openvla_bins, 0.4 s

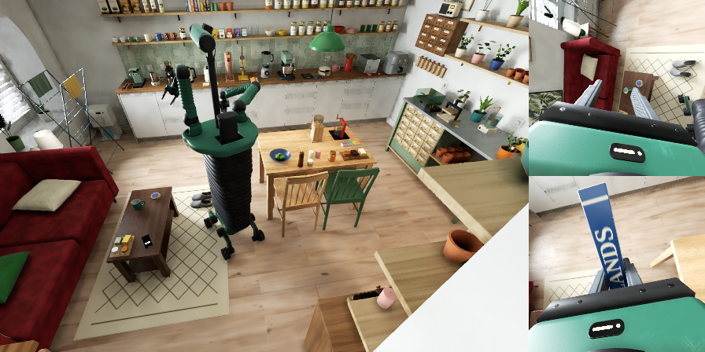R -407 -657 2428, -12 27 95, 98 -14 17, 30. L -806 -626 2001, -64 52 57, 77 46 44, 64. Base. Camera 2263, -1 -75 -66

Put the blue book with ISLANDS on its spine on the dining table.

170 146 149 150 143 143 0 128 128 128 128 128 128 148 128 128 128
